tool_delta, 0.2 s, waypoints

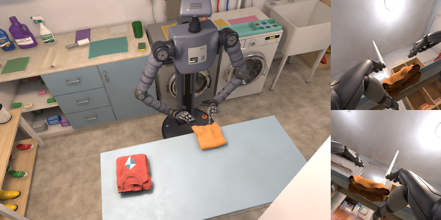R 111 1250 967, 61 17 -77, 10 -99 -13, 96, tips 15 -11 123, 21 101 126, 4 105 126, -13 105 122, -27 101 104. L 240 1250 996, -20 16 -97, 3 99 16, 96, tips 15 11 123, 21 -104 125, 3 -105 125, -13 -105 122, -28 -104 103. Base. Camera 1237, -5 75 66, 100 6 0

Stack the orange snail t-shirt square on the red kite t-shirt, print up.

R496496512496500500500t500501500i500503499m500499500r500499500l499503498 L495504512503500500499t500500500i500500500m500500500r500499500l500500500 B500500500
